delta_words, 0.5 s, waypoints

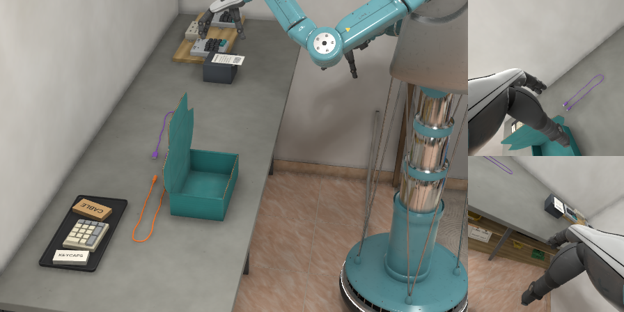R 371 1065 2187, -1 100 0, -83 0 56, 96, tips 15 -12 123, 21 106 124, 4 106 125. L -26 809 1895, 0 100 0, 99 0 -12, 96, tips 15 9 124, 21 -103 125, 4 -103 125. Base. Camera 2026, 0 54 84, 100 -1 0

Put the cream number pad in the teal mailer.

R left 1 near 1 tipaway 0t500500500i500500500m500500500 L left 1 down 1 near 1 tipaway 0t500500500i500500500m500500500 B497618488
